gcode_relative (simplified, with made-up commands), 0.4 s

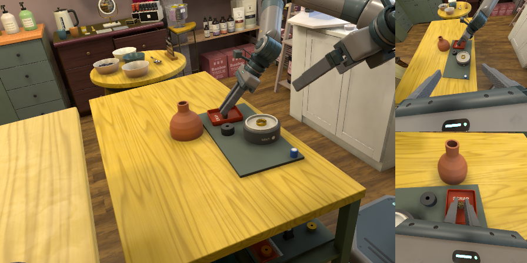R 648 -430 45, 60 -20 -78, -32 -95 0, 20. L 586 -28 283, 10 -74 -67, -99 -13 0, 128. Camera 1079 499 568, -28 -82 -51, -91 39 -12

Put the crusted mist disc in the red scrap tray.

T1 G91 G1 X0.2 Y-0.2 Z2.2 A0.0 B-0.2 C-0.1 S38.7
T2 G91 G1 X0.0 Y-0.1 Z0.0
